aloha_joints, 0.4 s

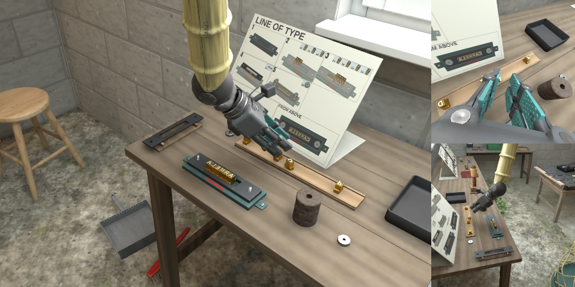R joints 121 19 5 106 49 41 -22, 807 -420 865, 51 -46 -73, -74 -67 -10, 22. Torso joints 705. Base. Camera 150 -764 1416, 62 50 -61, 63 -77 0
[2.114, 0.330, 0.092, 1.845, 0.860, 0.707, -0.385, 0.20, 0.705, 0.000, 0.000, 0.000]

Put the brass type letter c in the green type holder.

[2.053, 0.351, 0.066, 1.762, 0.529, 0.694, -0.425, 0.20, 0.705, 0.000, 0.000, 0.000]
